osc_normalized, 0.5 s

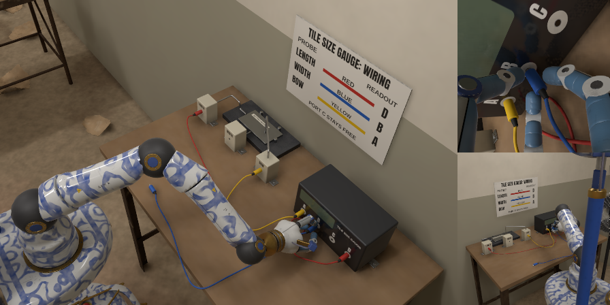R 669 -384 50, 90 0 -44, -44 2 -90, 23, tips 0 -20 146, 17 10 146, -17 10 147. Base. Camera 25 -820 1166, 42 53 -73, 80 -61 1

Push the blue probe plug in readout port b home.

[-0.010, 0.002, -0.030, -0.010, -0.212, -0.036, 0.67, 0.000, 0.000, 0.000, 0.000, 0.000, 0.000, 0.000, 0.000, 0.000, 0.000, 0.000, 0.000]
